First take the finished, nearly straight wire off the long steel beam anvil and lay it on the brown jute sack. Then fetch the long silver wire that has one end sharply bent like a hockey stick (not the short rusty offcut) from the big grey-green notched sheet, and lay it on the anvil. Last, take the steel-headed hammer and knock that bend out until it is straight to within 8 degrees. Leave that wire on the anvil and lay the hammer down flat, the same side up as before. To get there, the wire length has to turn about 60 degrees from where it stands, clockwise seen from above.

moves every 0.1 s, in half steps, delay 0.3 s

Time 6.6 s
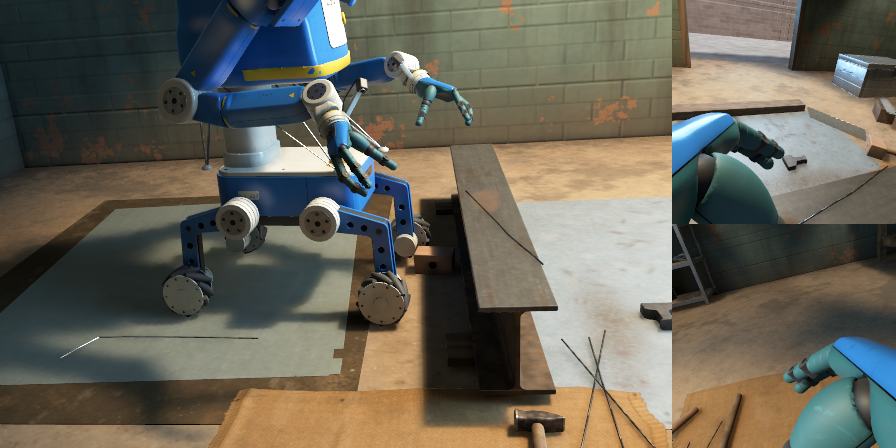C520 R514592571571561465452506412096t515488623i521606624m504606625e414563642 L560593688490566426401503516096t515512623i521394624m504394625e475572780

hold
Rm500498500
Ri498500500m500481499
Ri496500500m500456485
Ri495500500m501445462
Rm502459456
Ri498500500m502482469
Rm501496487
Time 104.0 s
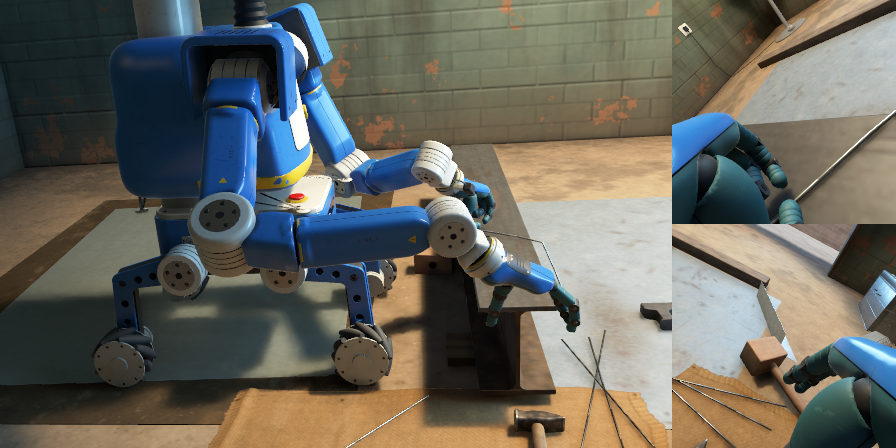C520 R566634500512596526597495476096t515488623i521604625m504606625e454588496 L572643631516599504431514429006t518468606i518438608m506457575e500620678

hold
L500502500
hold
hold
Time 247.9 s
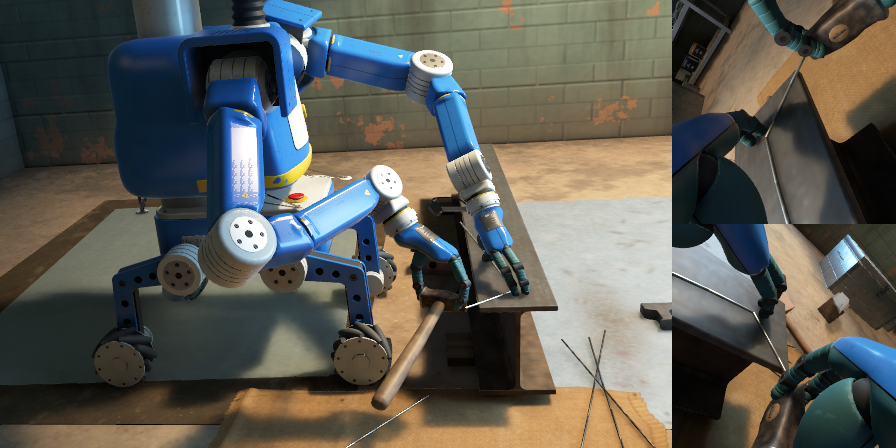C520 R537643547501600495585496447056t513512624i525577625m499589626e456597502 L570648568521598503483501599096t515538605i521368605m503367606e549564664

L504500491
L502490498
L498484509t500501499i501507504m501501500
L493484518t499503498i500504503m499495497
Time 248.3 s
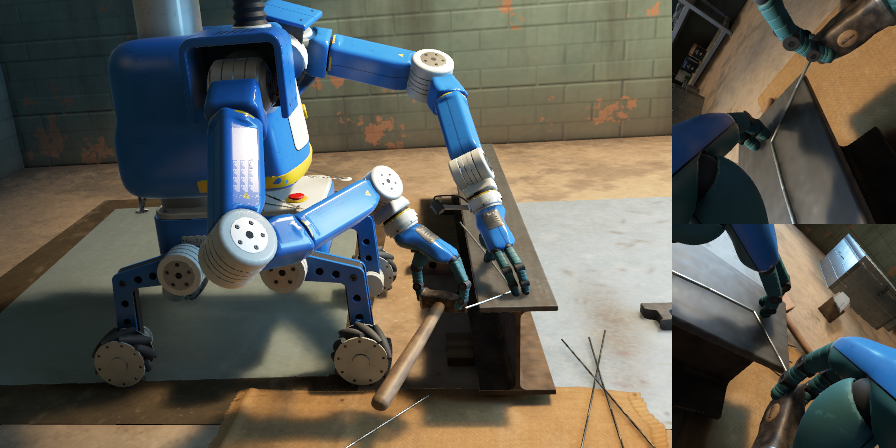C520 R537644546501600495585496447056t513512624i525577625m499589626e456597502 L571647567520598502484501599096t516535608i523375610m505374611e549563663

L490488522t499503497i499499500m498493496
L491494518t499502498i498494497m498494496
L495498515i498492495
Li498492495
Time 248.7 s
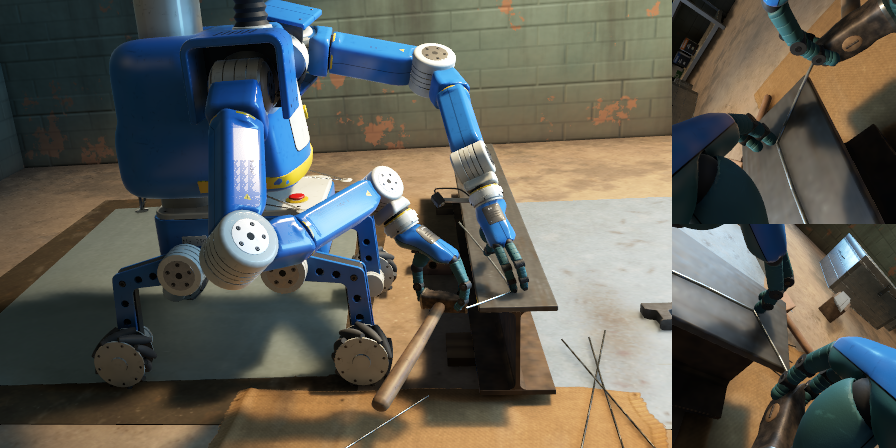C520 R537644546501600495585497447056t513512624i525577625m499589626e456597502 L570644568520598507484496599096t516535608i524381614m506374611e550559663

Li499494496
hold
hold
L497504505500502498500
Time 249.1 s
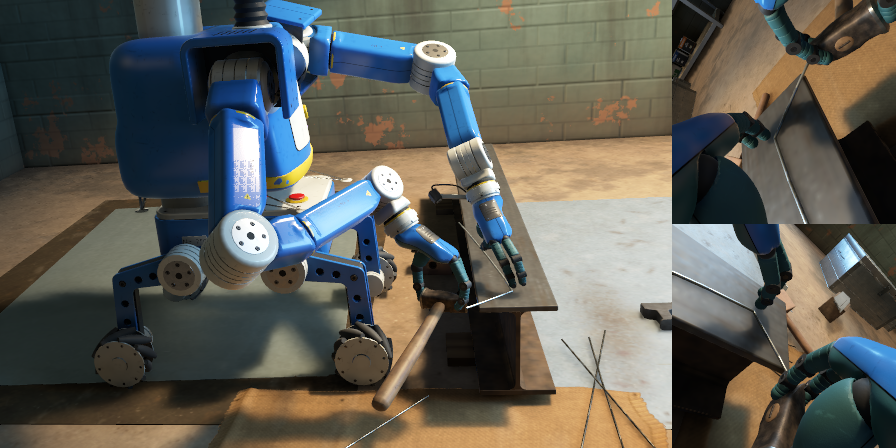C520 R537644546501600495585497447056t513512624i525577625m499589626e456597502 L570643571520598508484495599096t515536606i522372609m504370608e550558665

L496506509
L496508511500504498500
L498506511500504498500
hold
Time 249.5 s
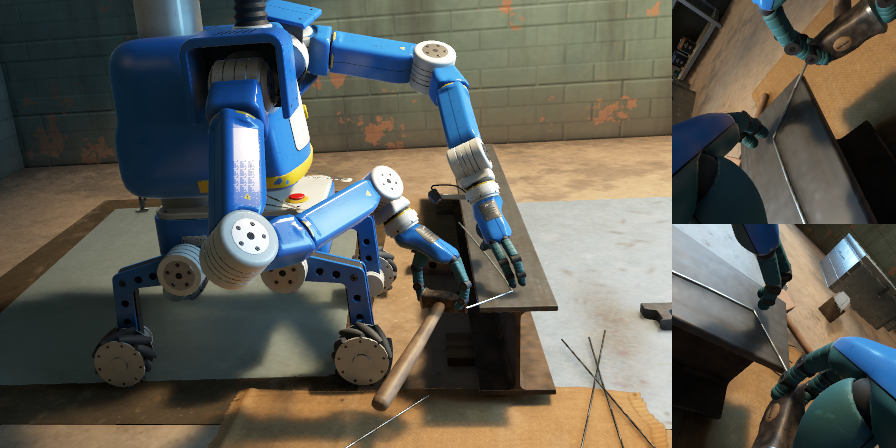C520 R537644546501600495585497447056t513512624i525577625m499589626e456597502 L569643571520598508484495599096t515536606i521370607m504370608e550558665

hold
L498502500
hold
hold
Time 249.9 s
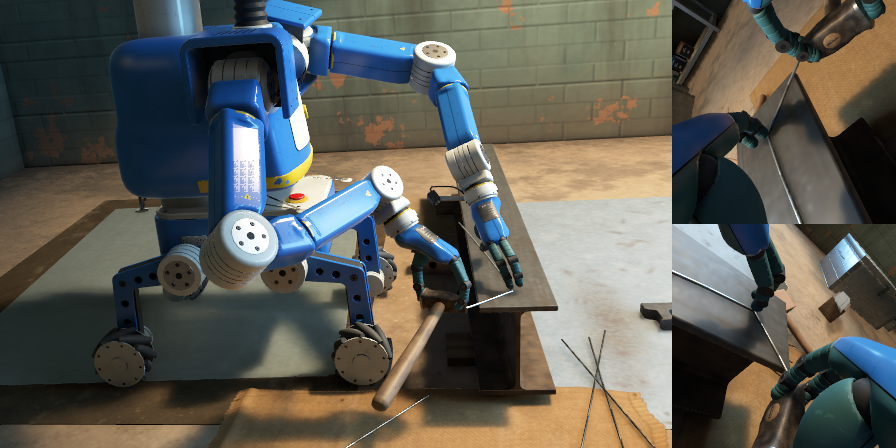C520 R537644546501600495585497447056t513512624i525577625m499589626e456597502 L569644572521597507486495599096t515536606i521370607m504370608e550558667

L500500502
L502500502
L502504502
L500506500
L498508500
L500506500e498502490
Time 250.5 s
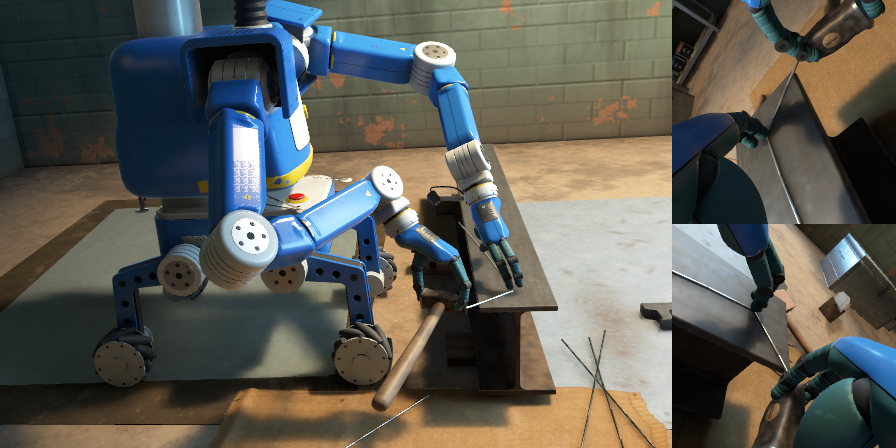C520 R537644546501600495585497447056t513512624i525577625m499589626e456597502 L569645572521597507486495599096t515536606i521370607m504370608e550559667

L500508500e498502490
L500510500e498504488
L498512502e498506490
L498512502i500502501
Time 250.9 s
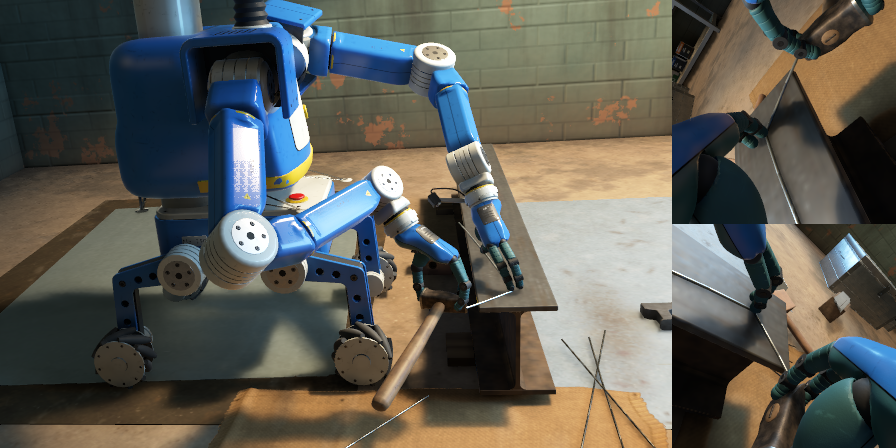C520 R537644546501600495585497447056t513512624i525577625m499589626e456596502 L569646572521597507486496599096t515536606i521370607m504370608e550559667

hold
hold
Li501504503
Li502505504
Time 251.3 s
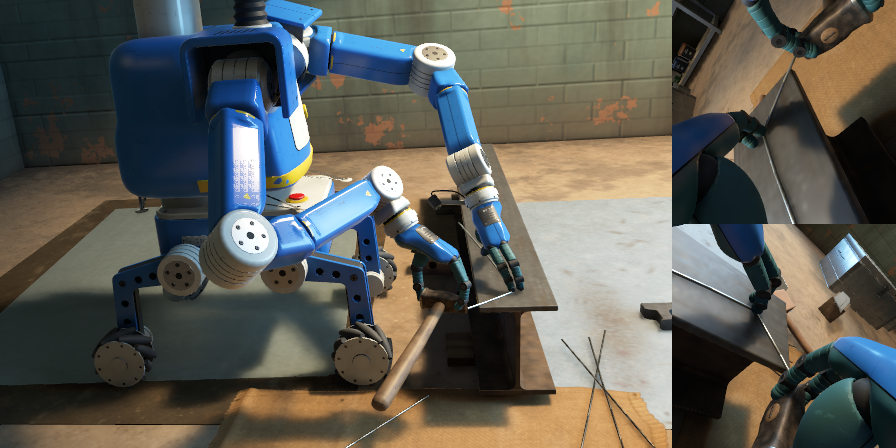C520 R537644547501600495585497447056t513512624i525577625m499589626e456597502 L570647572522597506486497599096t515536606i520368605m504370608e550560666

hold
hold
L497512505i502506505
L497518505
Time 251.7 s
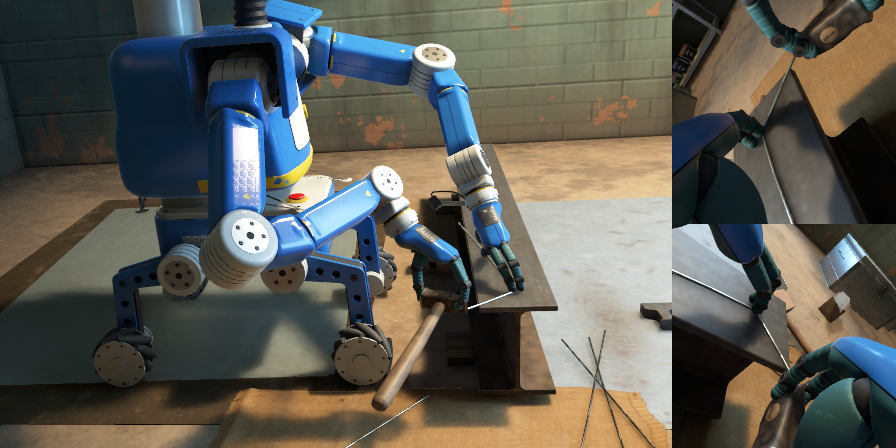C520 R537644546501600495585497447056t513512624i525577625m499589626e456597502 L570647572522597506486497599096t515536606i520368605m504370608e550560667

L497524505
L499528504i503507505
L499532504i503508506
L497536507
L497540507i504509507
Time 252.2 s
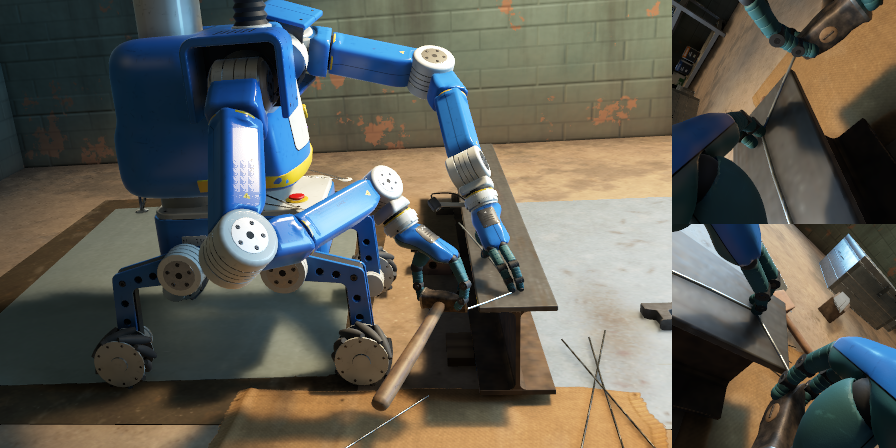C520 R537643547501600495585496447056t513512624i525577625m499589626e456596502 L570647572522597504487499599096t515536606i520368605m504369608e550561667

L498542509i504510507m501501501
L498544509i504511508m501501502
L496546511m501502503
L496548511t501498502i505512509
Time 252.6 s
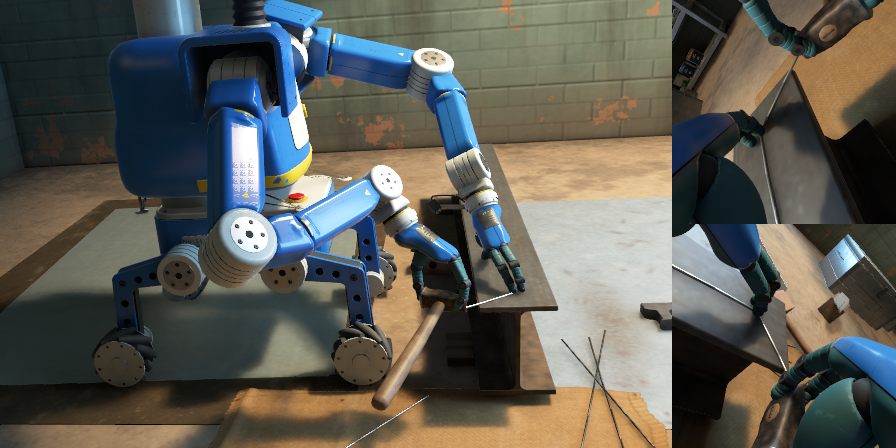C520 R537643547501600495585496447056t513512624i525577625m499589626e456596502 L570648571522597502486501599096t515537605i520367604m504368607e549563667

Lt501498503i505513509m501503503
Li505514509
Lm501504503
Li505515510
L496550511t501497504i506515510m502505503
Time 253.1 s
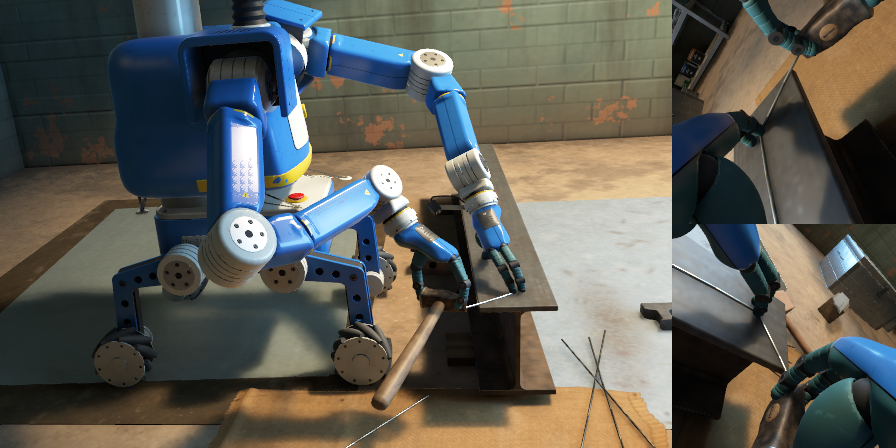C520 R537643547501600495585496447056t513512624i525577625m499589626e456596502 L570648571523597502486501599096t514538605i520367605m503368607e549563667

Lt502497504i506516510
Li506516510
Lt502496505i506517511m502505504
R502500502
R509496504500496502500 Li506518512m501506504
R514494501500494502500 Lt502495505
R516496489500492500500 Li506519511
R516500475500490500500 Li506519511
R520502466498488500500e497462472 Li506520511m501506503
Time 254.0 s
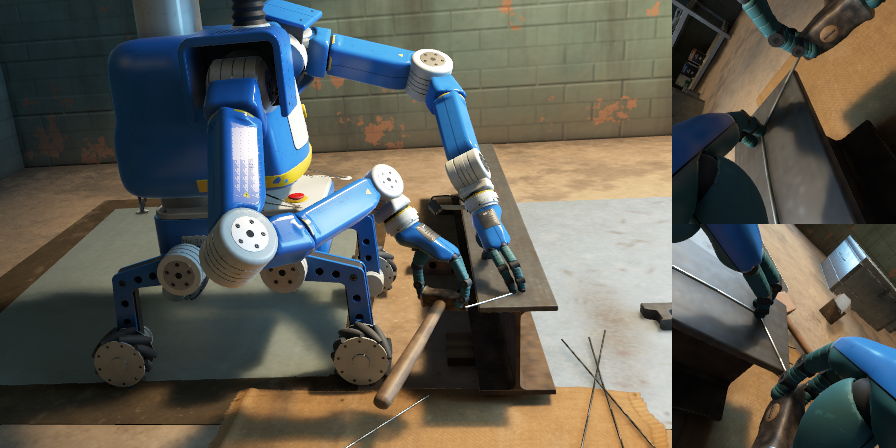C520 R538643547501600495586497449056t513512624i525577625m499589626e457597502 L570648571523597501486502599096t515538605i521368606m504369608e549563667

R526502465498486502500 L494550513514500501500
R533500461498486500500
R535500461498488500500 Li508521512
R535500461498490500500 L491552516t499494505m499506504
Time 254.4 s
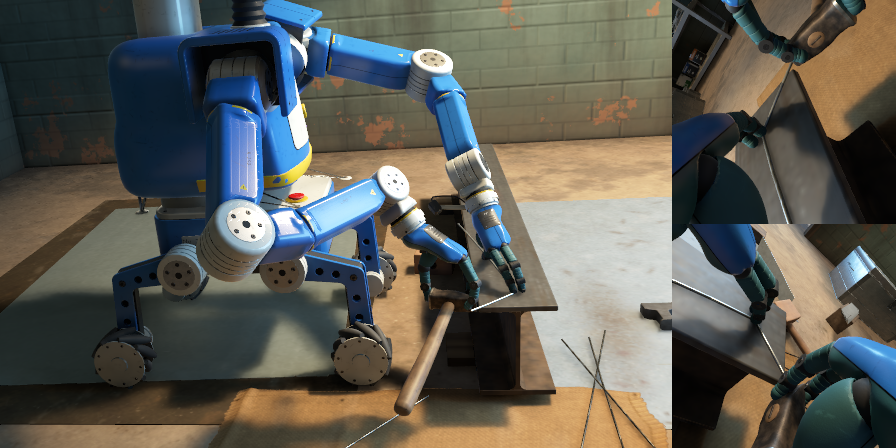C520 R541642543502600496589497455056t513512624i525577625m499589626e457592499 L570648570523597501486502599096t516538605i520368606m505370608e549563667

R534500463496492501500
R532500465496494499500 Lt497494506i511523513
R529500468496496499500 L485554519t496494505i513523513m501507505
Lt495494506i515525514m502508506
